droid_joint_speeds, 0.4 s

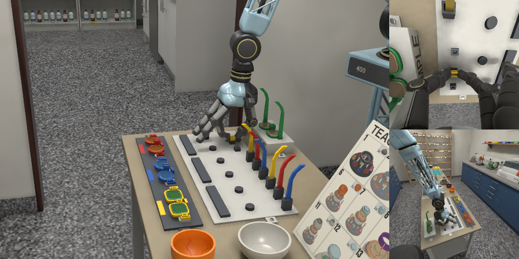R joints 14 37 -3 125 11 14 -12, 578 -158 28, 7 -1 -100, 96 -28 7, 11, tips 0 -18 175, 30 111 168, 0 16 177, -30 107 171. Torso joints 583. Base. Camera 1350 908 630, -47 -78 -41, -86 50 3

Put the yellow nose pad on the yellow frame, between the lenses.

[-0.06, -0.04, -0.03, -0.02, 0.00, 0.07, 0.04, 1.00, 0.000, 0.000, 0.000, 0.000, -0.019, 0.013, 0.000, 0.000, 0.000, 0.000, 0.000, 0.000, 0.000, 0.000, 0.000, 0.000]
